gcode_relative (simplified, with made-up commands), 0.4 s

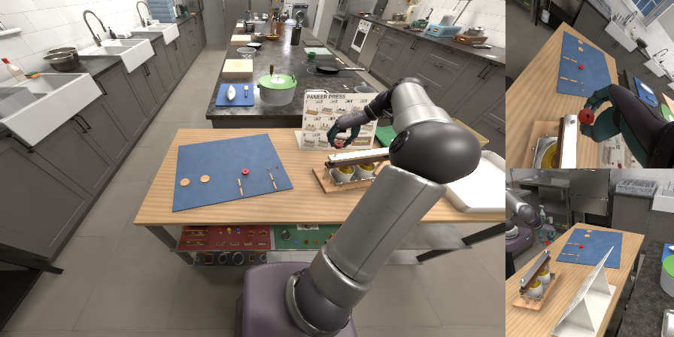R 537 -186 1085, 0 0 -100, 25 97 0, 27, tips 15 25 124, 24 67 125, 6 66 125, -10 43 56, -22 42 51. Base. Head 0 48. Camera 21 152 1511, 67 0 -74, 0 -100 0

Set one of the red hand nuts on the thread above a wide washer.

G91 G1 X-2.4 Y-1.4 Z-6.3 A0.0 B0.0 C0.0 S11.8
